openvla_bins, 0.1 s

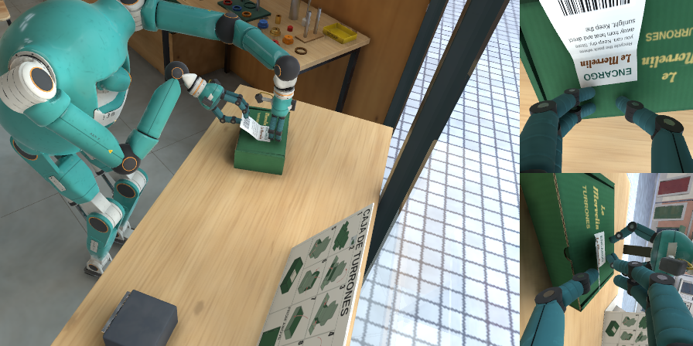R -57 -178 1343, 81 51 29, 57 -56 -60, 19, tips 0 -19 146, 12 17 147, -12 17 147. L 56 -129 1372, -9 71 69, 28 -65 71, 26, tips 0 21 143, 12 -23 145, -12 -21 145. Base. Camera 959, 10 -70 -70

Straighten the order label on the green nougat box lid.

128 128 128 128 128 128 31 128 129 128 128 123 128 128 124 128 128 126 126 128 128 128 62 128 126 128 128 130 128 128 130 127 128 128 128
